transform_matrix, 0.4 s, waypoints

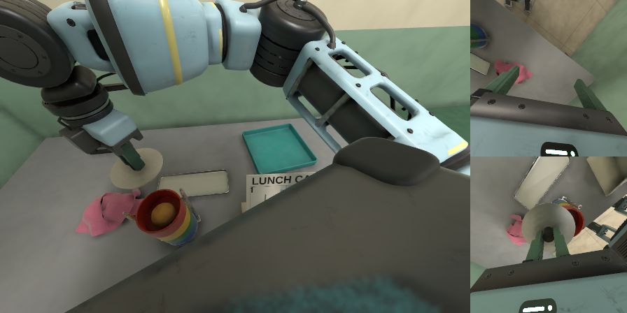R 419 58 310, -1 -1 -100, -83 -55 1, 21. L 331 436 344, 0 0 -100, 0 100 0, 110. Base. Head -29 52. Camera 145 -36 572, 54 -30 -78, -48 -88 0
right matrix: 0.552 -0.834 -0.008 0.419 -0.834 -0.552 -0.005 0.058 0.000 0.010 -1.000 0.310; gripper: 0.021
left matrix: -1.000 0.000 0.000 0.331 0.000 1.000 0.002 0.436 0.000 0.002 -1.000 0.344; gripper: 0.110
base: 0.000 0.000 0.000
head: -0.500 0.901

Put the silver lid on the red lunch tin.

right matrix: 0.546 -0.838 -0.003 0.422 -0.838 -0.546 0.003 0.086 -0.004 0.001 -1.000 0.290; gripper: 0.000
left matrix: -1.000 0.000 0.000 0.331 0.000 1.000 0.000 0.436 0.000 0.000 -1.000 0.344
head: -0.499 0.901
